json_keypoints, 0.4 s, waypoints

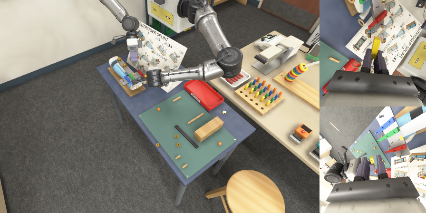R 404 149 256, 30 46 -84, -45 -70 -55, 20. L 363 258 191, -43 -64 -64, -35 -53 77, 12. Base. Camera 817 871 927, -38 -46 -80, -77 64 -1
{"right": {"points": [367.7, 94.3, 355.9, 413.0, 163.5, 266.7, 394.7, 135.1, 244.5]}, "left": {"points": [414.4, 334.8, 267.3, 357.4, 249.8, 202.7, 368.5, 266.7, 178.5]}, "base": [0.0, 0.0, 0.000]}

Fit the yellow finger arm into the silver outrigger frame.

{"right": {"points": [370.5, 98.7, 343.1, 412.9, 172.5, 256.1, 396.4, 143.8, 233.0]}, "left": {"points": [432.7, 302.4, 270.5, 380.2, 212.6, 209.9, 386.0, 222.7, 193.2]}, "base": [-0.2, 0.0, 0.000]}
